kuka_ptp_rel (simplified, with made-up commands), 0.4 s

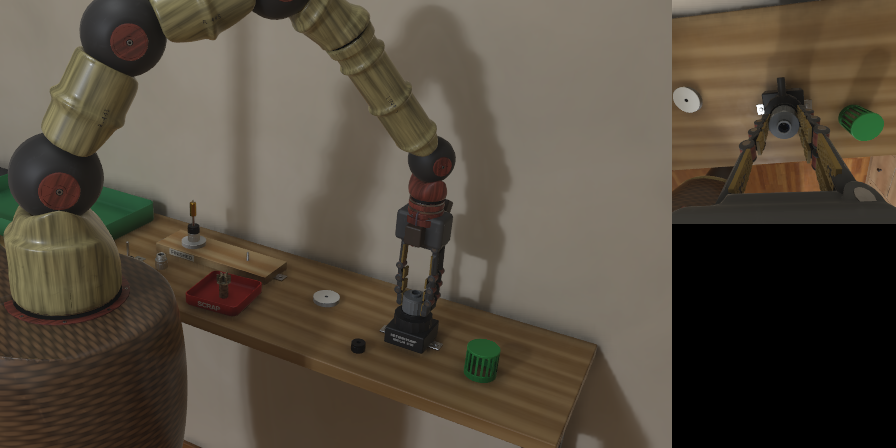R joints 20 28 33 81 1 39 143, 610 -211 90, 0 1 -100, 28 -96 -1, 43. Torso joints 263. Camera -360 -996 792, 63 66 -41, 74 -67 5

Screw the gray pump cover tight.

PTP_REL {A1 -0.02, A2 0.11, A3 -0.03, A4 -0.11, A5 -0.02, A6 0.06, A7 0.03}
GRIP(62.0)
